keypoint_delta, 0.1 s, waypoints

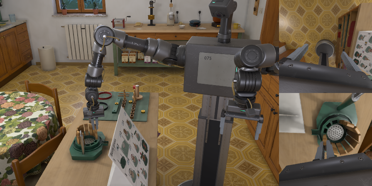R -263 801 1275, 0 100 0, -98 0 -20, 8. L 358 553 824, 0 100 0, -94 0 33, 110. Base. Camera 932, -1 42 91, 100 2 0

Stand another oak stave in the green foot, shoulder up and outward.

R500510500492500498507500501 L500500500500500499500500500 B500500500
